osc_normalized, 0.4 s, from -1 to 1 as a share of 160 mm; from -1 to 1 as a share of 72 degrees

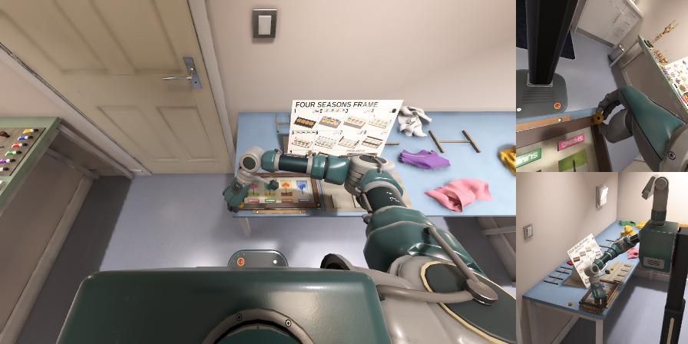R 325 72 831, 1 1 -100, -77 63 -1, 8, tips 6 36 122, 23 62 124, 6 57 123, -9 40 58, -21 40 53. Base. Head 0 62. Camera 120 0 1494, 47 0 -88, 0 -100 0

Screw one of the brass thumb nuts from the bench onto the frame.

[-0.016, 0.002, 0.012, 0.003, 0.006, -0.626, 1.00, -0.039, -0.096, 0.044, 0.011, 0.057, 0.024, 0.002, 0.042, 0.021, -0.006, 0.006, -0.009, -0.003, 0.010, -0.008, 0.002, -0.002, -0.001, 0.000, 0.000]
